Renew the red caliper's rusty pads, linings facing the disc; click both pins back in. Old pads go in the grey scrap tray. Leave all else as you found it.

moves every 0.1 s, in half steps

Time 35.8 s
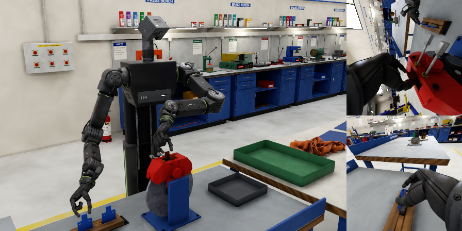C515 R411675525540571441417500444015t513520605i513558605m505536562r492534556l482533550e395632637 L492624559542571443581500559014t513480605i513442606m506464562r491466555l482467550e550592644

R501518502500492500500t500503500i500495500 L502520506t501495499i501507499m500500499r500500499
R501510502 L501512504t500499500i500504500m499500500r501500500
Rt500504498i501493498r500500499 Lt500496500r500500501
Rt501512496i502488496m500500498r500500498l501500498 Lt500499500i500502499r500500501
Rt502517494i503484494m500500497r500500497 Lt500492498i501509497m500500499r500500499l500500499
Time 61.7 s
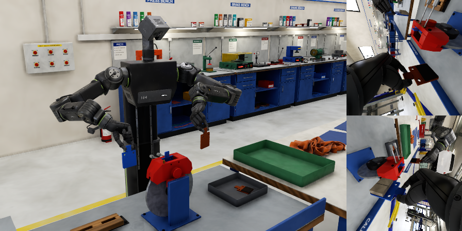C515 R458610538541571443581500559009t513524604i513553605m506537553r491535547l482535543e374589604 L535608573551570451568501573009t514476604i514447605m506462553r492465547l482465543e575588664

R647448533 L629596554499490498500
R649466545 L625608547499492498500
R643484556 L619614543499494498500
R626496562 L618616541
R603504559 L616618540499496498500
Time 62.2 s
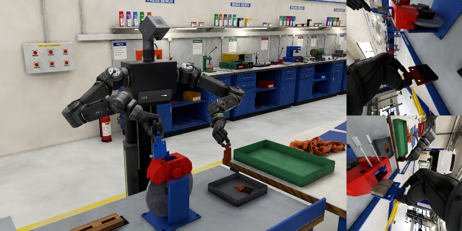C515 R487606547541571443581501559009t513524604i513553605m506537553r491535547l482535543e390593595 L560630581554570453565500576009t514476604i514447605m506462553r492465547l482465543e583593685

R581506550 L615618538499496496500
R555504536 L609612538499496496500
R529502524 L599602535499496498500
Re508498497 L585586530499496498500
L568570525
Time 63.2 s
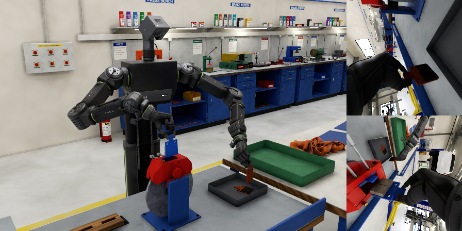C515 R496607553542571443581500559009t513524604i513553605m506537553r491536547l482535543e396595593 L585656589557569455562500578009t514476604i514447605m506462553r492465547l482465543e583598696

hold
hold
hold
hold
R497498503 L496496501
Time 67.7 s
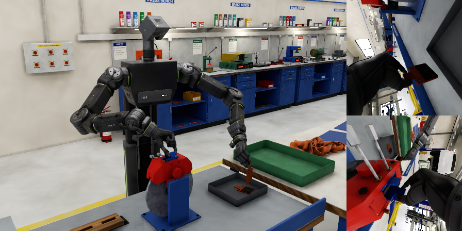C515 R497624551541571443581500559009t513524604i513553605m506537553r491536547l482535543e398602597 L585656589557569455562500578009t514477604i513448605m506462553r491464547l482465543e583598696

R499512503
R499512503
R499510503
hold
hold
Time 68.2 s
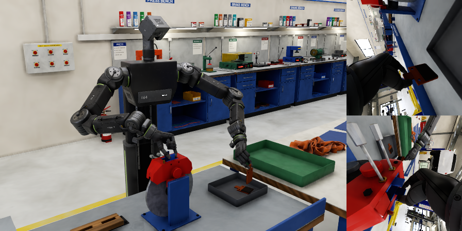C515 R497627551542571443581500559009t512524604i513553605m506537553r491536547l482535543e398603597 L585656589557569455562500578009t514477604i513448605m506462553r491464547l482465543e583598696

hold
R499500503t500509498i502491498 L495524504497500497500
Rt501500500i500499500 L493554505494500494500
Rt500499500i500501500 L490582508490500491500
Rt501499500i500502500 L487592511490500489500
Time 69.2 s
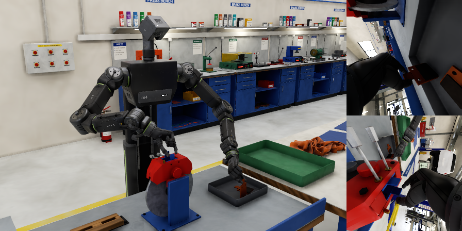C515 R496623552542570443581499559017t512518604i513558605m506537553r491536547l482535543e397602597 L578677595561562451563500578009t513477604i513448605m506462553r491464547l482465543e570617701

R421484541495488480500i500502500m500499506r500499503 L444530545511500513500
R396512554495484474500m500499507r500497504l500498504 L446542546517498519500
R385526559494482472500r500499505l500500503 L451552541521500524500
R383534560496480472500m500500504l500500503 L463558532523500528500
R383536560496480472500r500500503 L474554522523500528500
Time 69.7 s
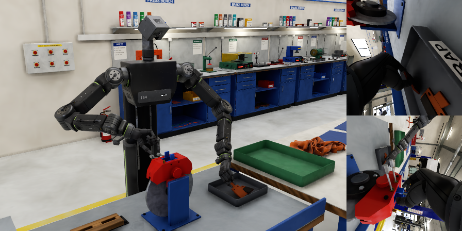C515 R476625562560560447572488568017t512518604i513560605m506536561r492534553l481534548e376601609 L568687603551576459563500578009t513477604i513448605m506462553r491464547l482465543e570617703

R383538560496482470500 L483548517519500525500
R394538561494482470500r500500502l501500501 L489536512515500518500
R431544558494486477500 L494522508510500511500
R476550553496490482500
R513546542499494490500l500499501e512538528
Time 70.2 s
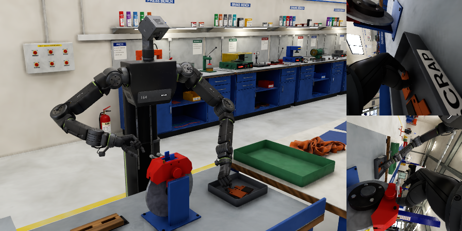C515 R462633574574547452562479576018t512518604i513560605m506536562r492534555l482534549e364603626 L566693605543584466562500578009t513477604i513448605m506462553r491464547l482465543e572614698

R530538530e518532509
R525524517e515518499
Re509510497
R506502504 L499498503
hold
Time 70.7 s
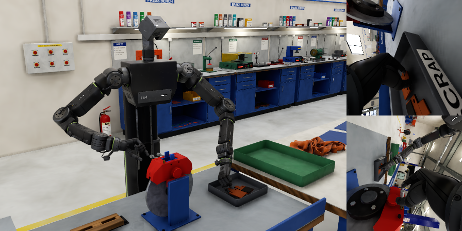C515 R466637576575546453561478576018t512518604i513560605m506536562r492534555l482533550e367607628 L566693604543584466562500578009t513477604i513448605m506462553r491464547l482465543e572614697

hold
hold
R499500503
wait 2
R506498494 Lt501491498i502509497
R514496486499500498500 Lt501500500i500501500
R519496481 Lt500501500i500499500
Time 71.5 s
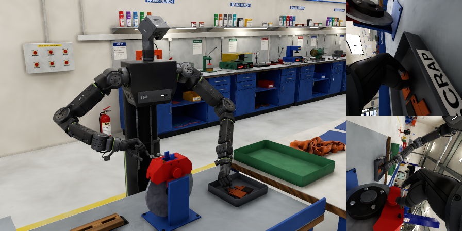C515 R466637576575546453561478576018t512518604i513560605m506536562r492534555l482533550e368608627 L566693605543584466562500578010t513477605i513448605m506462553r491464547l482465543e572614697

R519494481 Lt500501500i500498500
R515492482498500501500 Lt500502500i500498500
R513490483 L499492503t500503500i500495500m500500501r500501501l500500501
R511490483 L497468503i500494500m500501504
R511490483 L493436505m500502506r500500504l500501503
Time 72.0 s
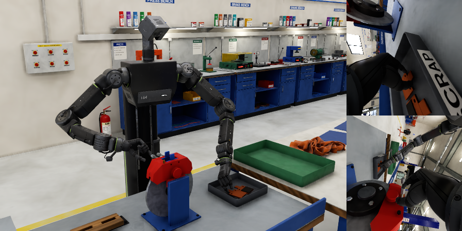C515 R470636571576545453561478576018t512518604i513560605m506536562r492534555l482533550e371610624 L566692605543584466562500578016t513481605i513442606m506462554r491465547l481465543e573613698

R511490483 L483402506497502499500m500501506r500501504l501503504
R513490483 L467382508494504500500m499500505r500501506l501502505
R516492479 L442382504489510498500
R516494479500500500500 L417394499482516498500m500500502r500500504l500499502
R517494475i499498500e520500478 L396408499477520495500r500500502l500500501e498502518
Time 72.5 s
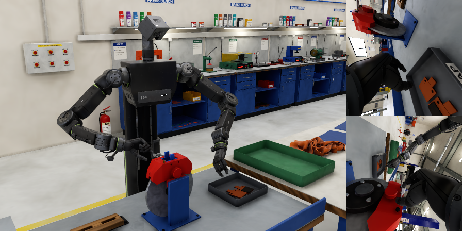C515 R472634569576545453560478577019t512518604i514563605m506536562r492534555l482533550e374610621 L559673605542582462565502576018t513482605i513439606m505463561r491466554l482468549e578607704

R523496469i498497500 L382418497475522494500m500500501l500500501
R530498460i498496500 L379426494473522495500
R531500462 L377430493473522495500
R528500465i498496499 L377428493473524495500
R524498471i498496499 L375428493473524495500
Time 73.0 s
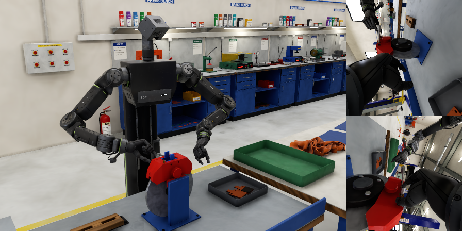C515 R476634562576545454560478577018t512518604i513562605m506536562r492534555l482533550e379611616 L533655603538571440577512563018t513482605i513439606m505464562r491466555l482467550e574612705

Ri499496499 L375430493473524495500
Ri499496500 L373432489473524495500
L376432484473522495500
R509500488 L378436479475522496500
L379440475475522496500
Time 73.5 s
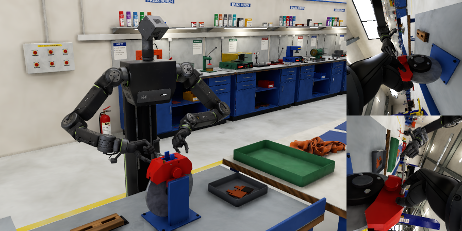C515 R477634561576545454559478578018t512518604i513561605m506536562r492534555l482533550e381612615 L507640601529557423586519547018t513482605i513439606m505464562r491466555l482467550e566620698

L379446470477522495500
Ri499495499 L392468458482518496500
L408494450487512498500
L433516447e443520446
Ri498494500 L454524453
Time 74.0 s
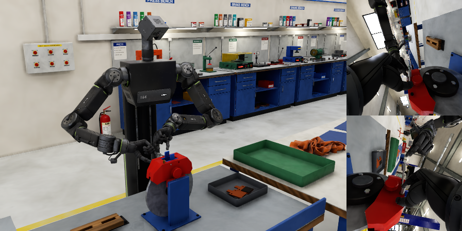C515 R477634561577545454559478578019t512518604i513562605m506536562r492534555l482533550e381612615 L485635592522546414591522535018t513482605i513439606m505464562r491466555l482467550e553627686

L476520468
hold
Ri499493499
hold
hold
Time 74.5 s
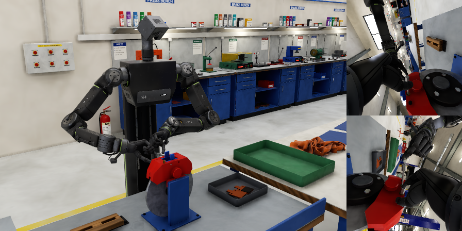C515 R477634561577545454559478578018t512518604i513561606m506536562r492534555l482533550e381612615 L482637588521546414591522534018t513482605i513439606m505464562r491466555l482467550e549627682

hold
L503502497
hold
Ri499493499
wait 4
L507504495
Ri499493498 L509504495
L509504495
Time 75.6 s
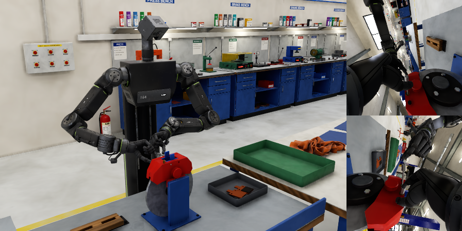C515 R477634561577545454559478578018t512518604i513561605m506536562r492534555l482533550e381612615 L482637588521546414591522534018t513482605i513439606m505464562r491466555l482467550e549627682

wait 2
Ri498492499
hold
Rt500498500i498495500
R498496501t501492500i498501500 L510500492
R481494517t500487500i497509501 L517500483
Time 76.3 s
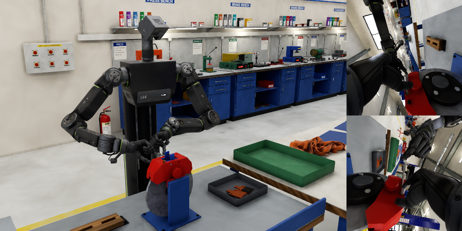C515 R477634561576545454559478578021t512516604i512562605m506536562r492534555l482533550e381612615 L482637588521546414591522534018t513482605i513439606m505464562r491466555l482467550e550627682

R451486528501506504500t500487500i497512500 L522498477
R422480536503508508500t500492500i499512500e417448536 L519496481
R401470531502510512500i501507499e408428534 L514492486497502499500
R393468521503510514500i502503500e415416530 L513490489
R400468510503508516500e428416525 L514490486
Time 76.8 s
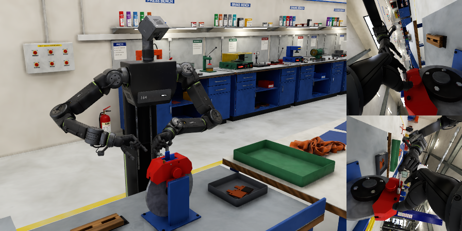C515 R460630566570551450566481573040t512503604i512576605m506536562r492534555l482533550e366602622 L486637583521545413592522533018t513482605i513439606m505464562r491466555l482467550e552625680

R412472503503508514500i501500500e442418521 L517490483
R429476502502506512500 L516490484
R443480501501506510500 L517490483500498500500i499501500
R462486501 L519490481
L518492479i499503500
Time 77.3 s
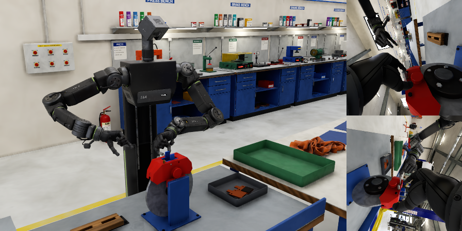C515 R446626566564556448570485570040t513503604i512576605m506536562r492534555l482533550e357588625 L488635580520546413592522533019t513482605i513437606m505464562r491466555l482467550e554623678

L523494475i499504499
L529496467
L534500458i498504499
R504502499501500502500 L532500459
L529500462i498505500
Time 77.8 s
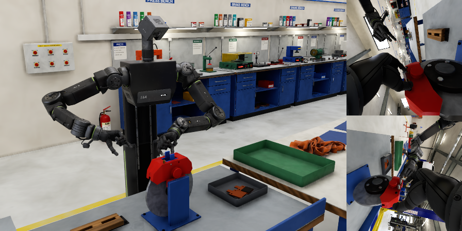C515 R446626566564556448570485570040t513503604i512576605m506536562r492534555l482533550e356588626 L492634576520545413592522533019t513482605i513437605m505464562r491466555l482467550e556620675

L527498469i498506500
R503498501 L521498476
hold
hold
Li498506499
hold
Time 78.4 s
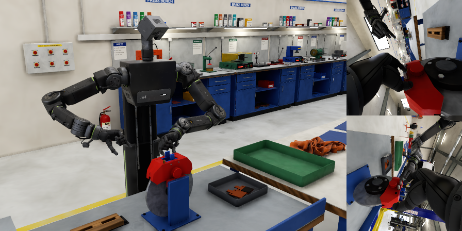C515 R445625566564557448570486570040t513503604i512576605m506536562r492534555l482533550e356587626 L493634573519545413592522532018t513482605i513438606m505464562r491466555l482467550e557618673

hold
Li498506499
Li498507499
R507502495
R509504495
hold
R509502495
hold
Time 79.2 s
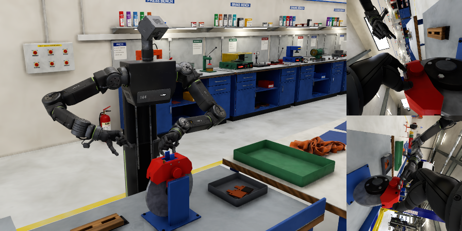C515 R446626566564557448570486570040t513503604i512576605m506536562r492534555l482533550e357588625 L493634573519545413592522532018t513482605i513438605m505464562r491466555l482467550e557618673

R505500496 Li498508499
hold
hold
L505498507t500504500i497504499
L496494531t500510500i496497499
L497486563504492499500t499515500i495490499
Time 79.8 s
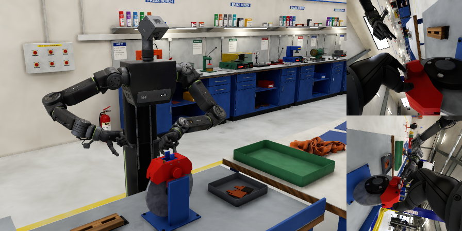C515 R447626565564557448570486570040t513503604i512576605m506536562r492534555l482533550e357588625 L493634575521546413592522533025t513488605i512438605m505464562r491466555l482467550e557619674

L499478594508492499500i498487500
L511468609512490498500t500507500i501490500
L520466610516490498500i502495500
L526468599516490498500
L530474585515490499500
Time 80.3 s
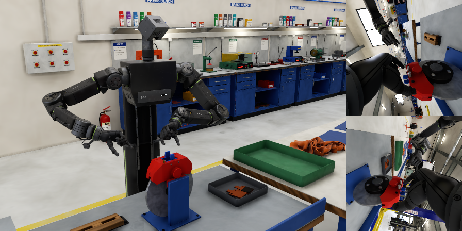C515 R447626565564557448570486570040t513503604i512576605m506536562r492534555l482533550e357588625 L496629593526552419590518540041t513497605i512425605m505464562r491466555l482467550e562620684

L526478569512492498500
L520482557510494499500
L511488538
L505494521
hold
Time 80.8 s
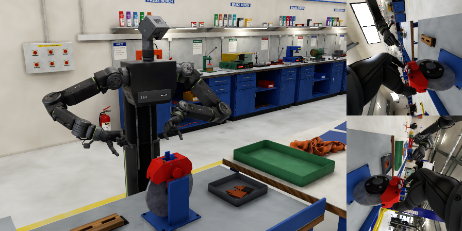C515 R447626565564557448570486570040t513503604i512576605m506536562r492534555l482533550e357588625 L499626603529557423588514545041t513498605i513425605m505464562r491466555l482467550e566618690

hold
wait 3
L498496507
hold
hold
L499498504
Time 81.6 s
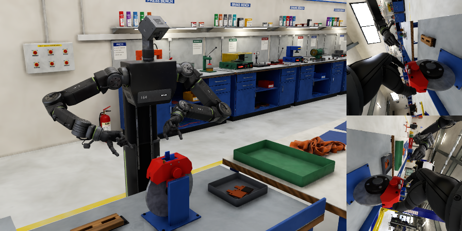C515 R447626565564557448570486570040t513503604i512576605m506536562r492534555l482533550e357588625 L499626604530557423588514545041t513498605i513425605m505464562r491466555l482467550e566618690

hold
hold
hold
hold
hold
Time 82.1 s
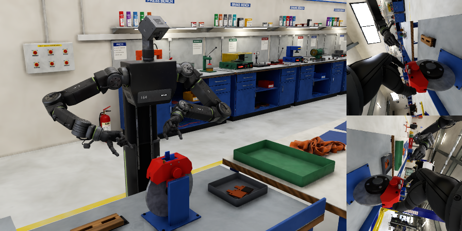C515 R447626565564557448570486570040t513503604i512576605m506536562r492534555l482533550e357588625 L499626604530557423588514545041t513498605i513425605m505464562r491466555l482467550e566618690

hold
hold
hold
hold
hold
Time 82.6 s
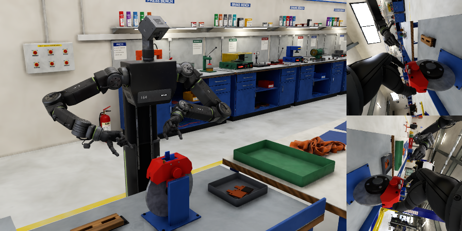C515 R447626565564557448570486570040t513503604i512576605m506536562r492534555l482533550e357588625 L499626604529557423588514545041t513498605i513425605m505464562r491466555l482467550e566618690

done
